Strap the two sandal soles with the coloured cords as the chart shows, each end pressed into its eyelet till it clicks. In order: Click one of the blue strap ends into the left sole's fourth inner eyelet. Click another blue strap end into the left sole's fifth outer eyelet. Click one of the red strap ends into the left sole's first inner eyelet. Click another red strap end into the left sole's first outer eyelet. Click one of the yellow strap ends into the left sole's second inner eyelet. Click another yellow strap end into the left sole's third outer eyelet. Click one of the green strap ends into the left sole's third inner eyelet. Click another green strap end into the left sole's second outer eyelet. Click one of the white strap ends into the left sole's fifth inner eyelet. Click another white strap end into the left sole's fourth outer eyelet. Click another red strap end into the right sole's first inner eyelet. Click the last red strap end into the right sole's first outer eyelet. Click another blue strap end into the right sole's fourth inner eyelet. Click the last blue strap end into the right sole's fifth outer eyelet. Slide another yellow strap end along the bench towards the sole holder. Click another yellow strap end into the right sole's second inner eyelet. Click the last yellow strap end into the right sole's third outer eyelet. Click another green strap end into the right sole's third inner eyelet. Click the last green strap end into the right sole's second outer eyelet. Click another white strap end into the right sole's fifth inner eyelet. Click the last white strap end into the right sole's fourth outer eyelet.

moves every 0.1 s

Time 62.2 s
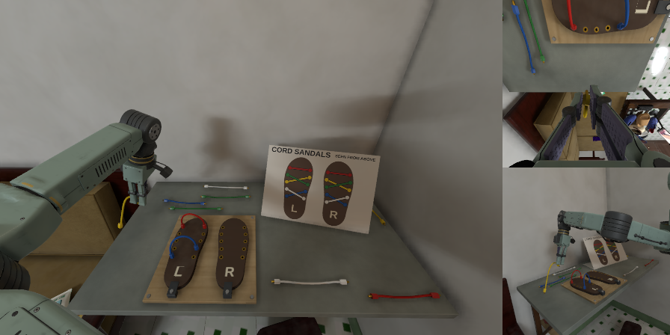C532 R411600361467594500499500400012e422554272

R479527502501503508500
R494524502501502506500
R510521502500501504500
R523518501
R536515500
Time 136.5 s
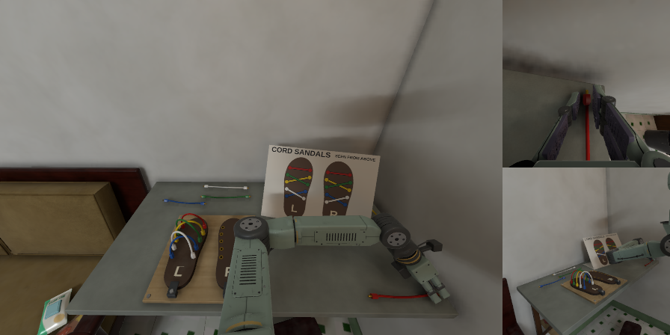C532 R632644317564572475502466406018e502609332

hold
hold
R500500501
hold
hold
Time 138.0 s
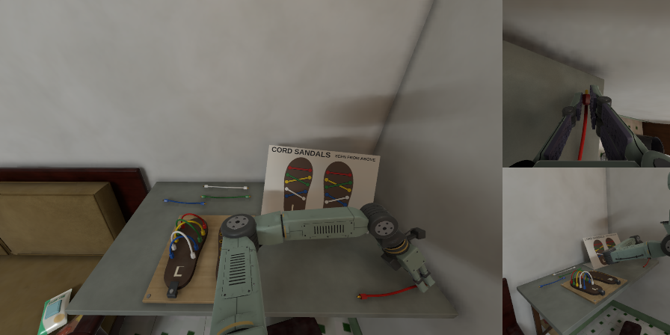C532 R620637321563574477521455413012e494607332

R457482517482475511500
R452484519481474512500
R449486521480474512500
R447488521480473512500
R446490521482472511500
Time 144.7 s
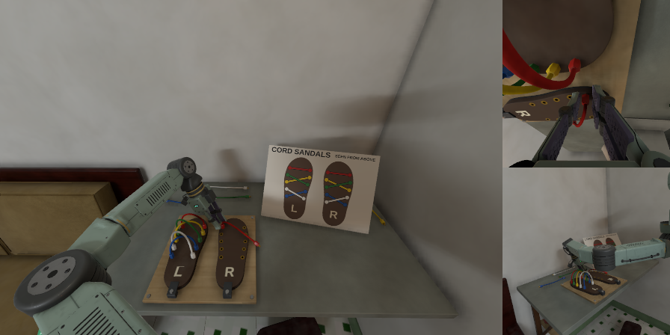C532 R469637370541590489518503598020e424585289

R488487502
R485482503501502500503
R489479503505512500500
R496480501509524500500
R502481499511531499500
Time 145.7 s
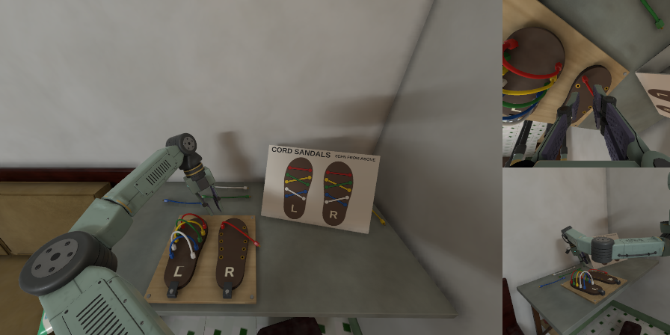C532 R468619370534593484580480556023e427576293

R517496495509535496500e504489504
R518498495509536496500e505489506
R518500495508535496500
R520500494508535495500e505495506
R520500494508536495500e506494508
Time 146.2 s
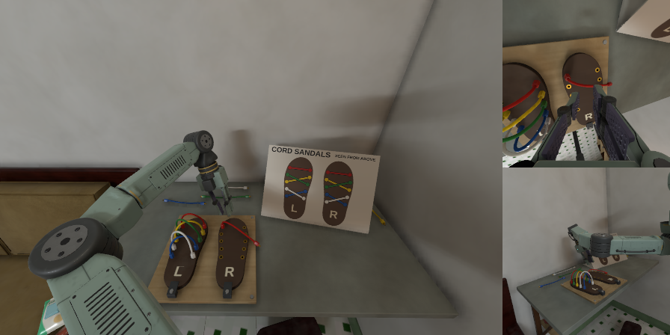C532 R479617367528594479594468484023e430572297

R519499494507536495500e506499508
R519501494506535494500e507497509
R519501495506536493500e507492507
R519500495506535493500e508494509
R519500494505535493500e508492508
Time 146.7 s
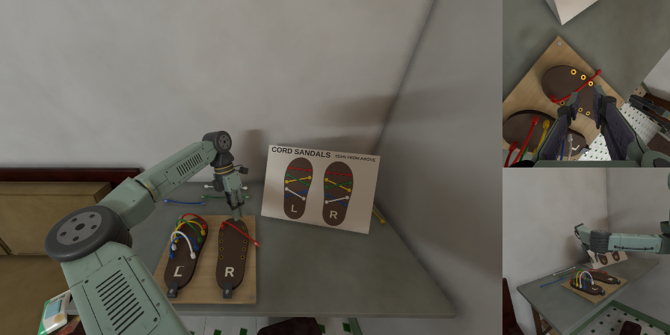C532 R489618364522594474558466426023e434570301

R518504494505536493500e509496510
R516507495504536492500e509503511
R515510496504535492500e508500509
R514513496504533492500e507502508
R511516495502527494500e505510507
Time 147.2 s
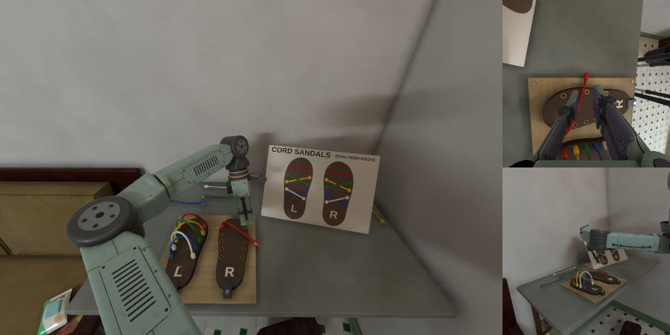C532 R498621362516594469502468405023e438569306

R508519496501518496500e502513504
R505516497501508497500
R502512498500502499500
R500506499500500500500
hold
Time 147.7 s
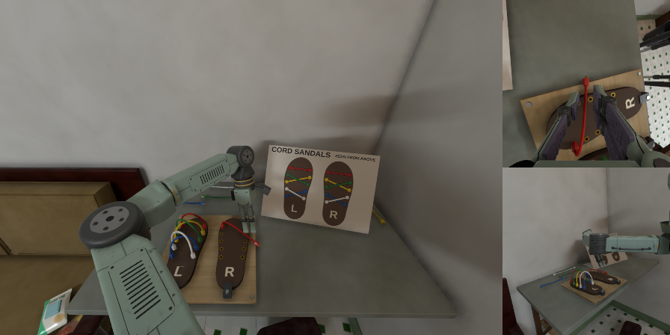C532 R501629360514593467478471407023e438574308

hold
hold
hold
R503502500497498501500
R506506500495497502500
R510512499493496503500
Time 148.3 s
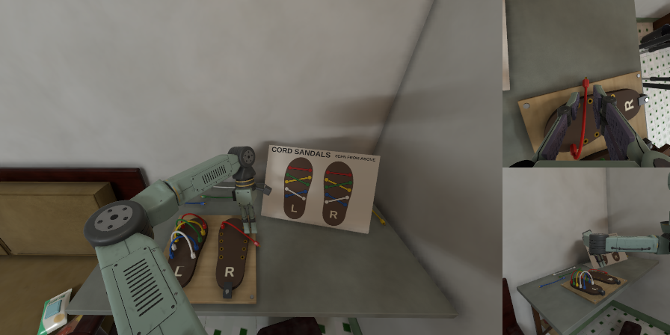C532 R502630360514592464481467408023e440574309

R512516497493495504500
R510519494495497503500
R507518492
R504515492
R502511495
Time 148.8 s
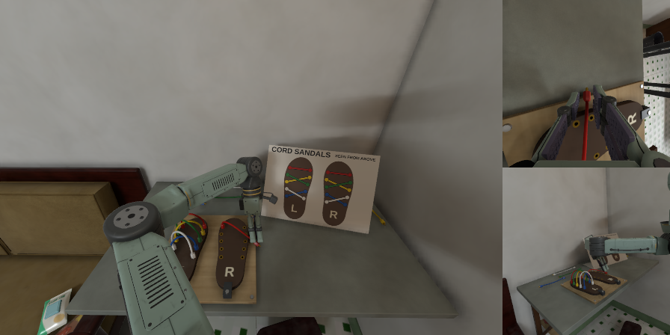C532 R506639358512590458486459410023e443578312

R501507497
R500504498
R500502499
hold
R500500500500500500477
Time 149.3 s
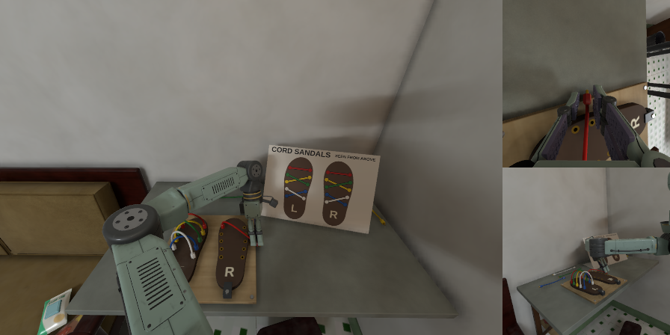C532 R507641356512590458486460409023e442580312

hold
hold
hold
hold
hold
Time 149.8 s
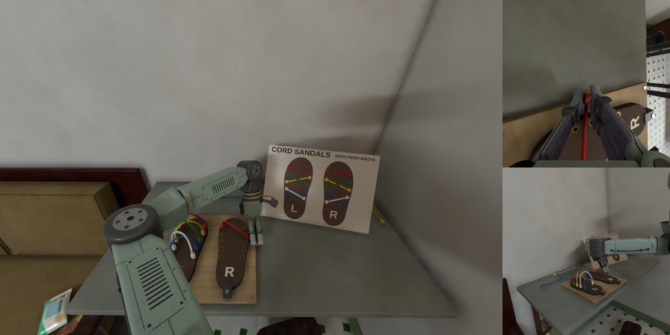C532 R507641356512590458486460410012e442579312

hold
hold
hold
hold
R499496500
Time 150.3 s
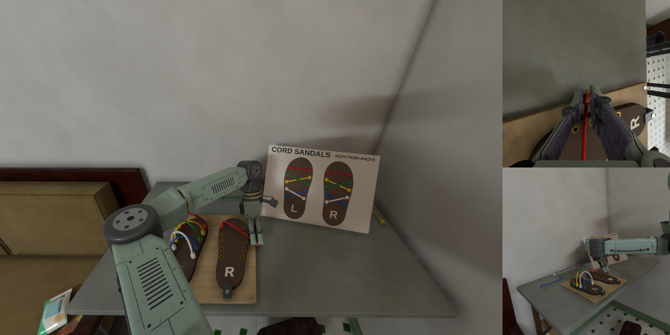C532 R507641356512590458486460410012e442580312

R497491501
R495482504502498504500
R494473507505497508500
R494466511509495514500
R493467514511494517500
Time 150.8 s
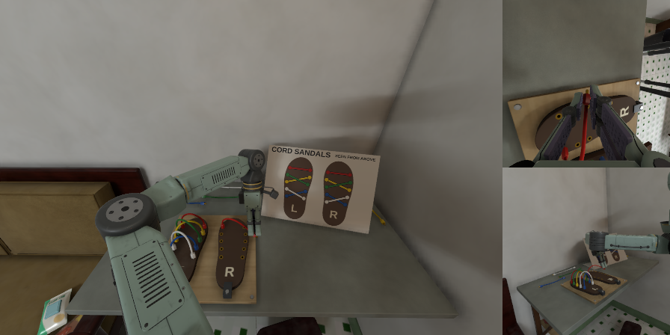C532 R504630359503594465495465406012e443569312

R494475520513494518500
R495486524514493518500
R492500522514492518500
R489512516514493517500
R487520508512495513500
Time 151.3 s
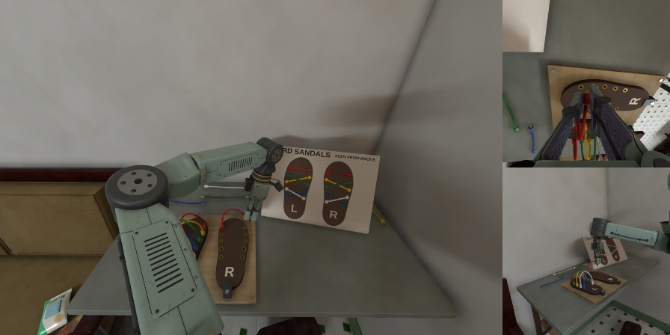C532 R500625370474596487516491402012e451557315

R487521501508497509500
R491515498504499504500
R495510498
hold
R500501500
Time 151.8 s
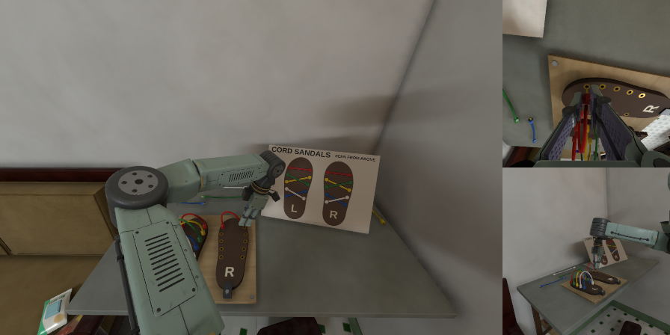C532 R496633370466594494519500402012e450557314

hold
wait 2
R499502500502499501500
R499505499505499501500
R499505499505500501500
R500504499
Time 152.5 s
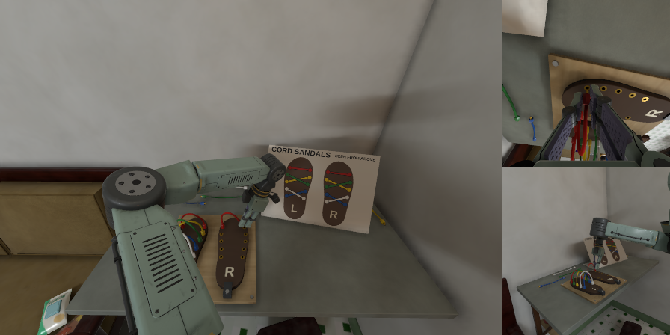C532 R495634369465594498520505402012e449557313

R500504499
R500505500
R501504501
R503503501
R504503501
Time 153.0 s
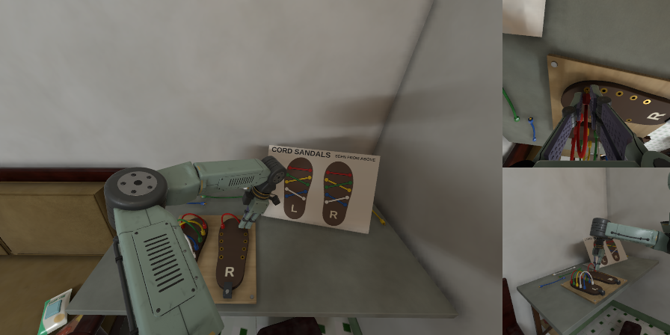C532 R495636370464593498520506402012e450558314

R505503501
R507503501
R507503501
R506503502
R505503502
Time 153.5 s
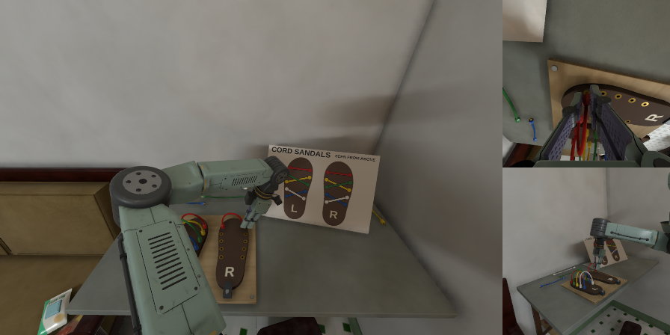C532 R497636370464593498520506402012e451558315

R505503501
R504504501
R502505501
R500506501
R500507501
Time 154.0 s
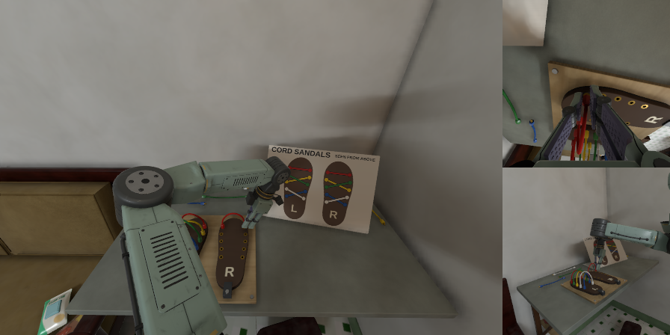C532 R498636370464593498520506402012e452558316

R500508501
R500509501
R500509501
R500508501
hold
hold
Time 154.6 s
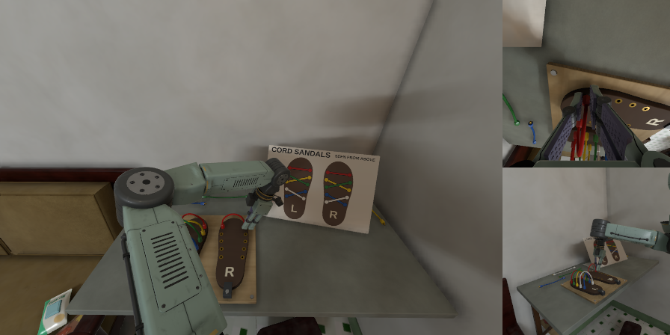C532 R498638370464593498520506402012e452559316

R500504501
R500501501
R500499501
R500498502500500499510
R500498502500500500508
R501498501
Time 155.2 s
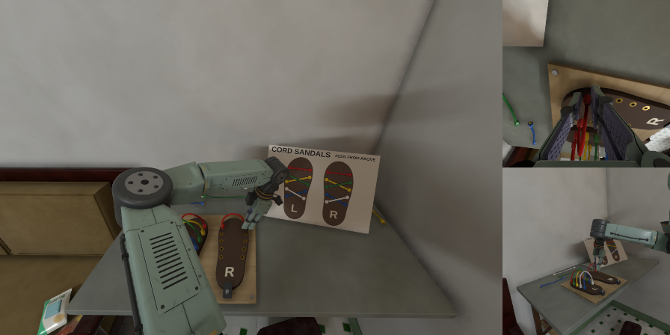C532 R498637370465594498520505402016e452559316

hold
hold
R502497500
R506493501
R511484501
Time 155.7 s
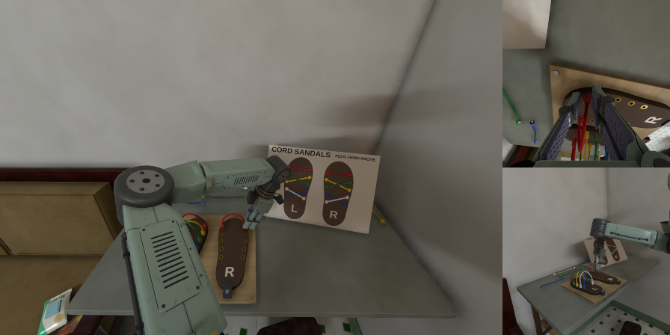C532 R500635370465594498520505402020e453558316

R514476502501499500503
R512469503506489501500
R504466504512478502500
R489471508516472503500
R474482512516470503500
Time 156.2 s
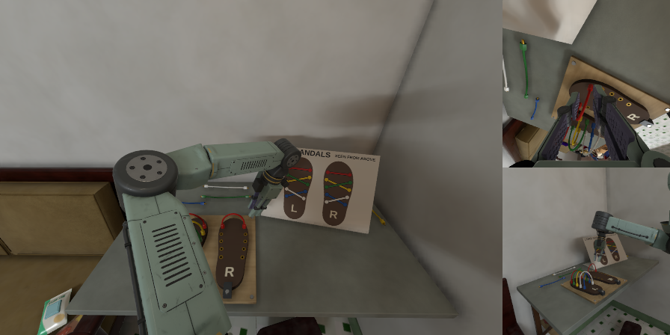C532 R502620373462593503545521413023e456549315

R464492517517469502500
R457497520519468501500
R455500520519470501500e480511490
R453501520519470501500e480516492
R453502520520470500500e483510490
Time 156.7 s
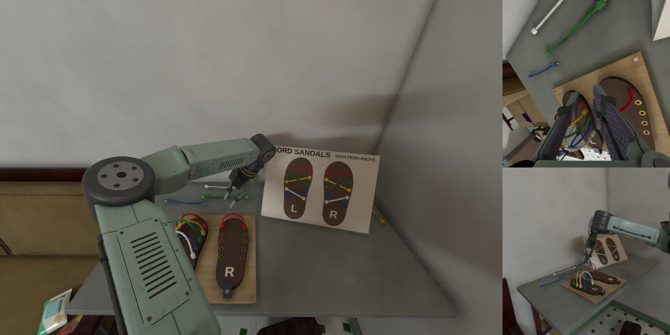C532 R480618383456589510582544463023e448550309

R453501519521470500500e486504489
R453500518521470500500e487503489
R455500517521471499500e488505491
R454500517522472498500
R454500517522473498500
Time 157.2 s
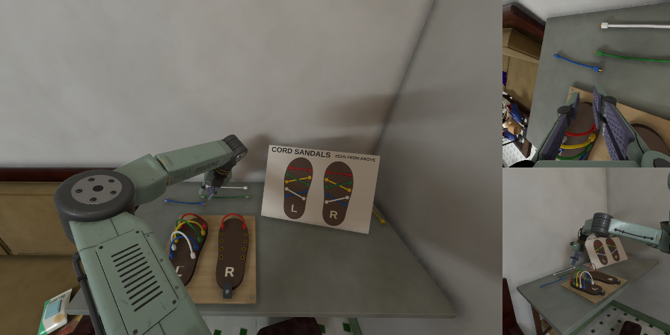C532 R454618392450585518585544530023e440553303

R453501518522472497500
R454501518523472496500
R453501518524472496500
R455501517523474496500
R457504516524474496500
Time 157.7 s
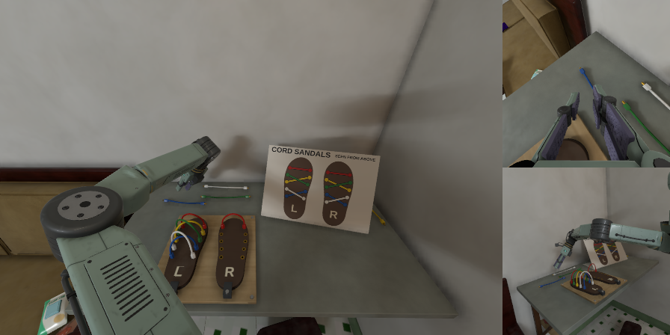C532 R428618401444579524556514582023e436559301

R462509515525475495500
R472520511525475494500
R482530507524476494500
R491536504520481495500
R495535503514488497500
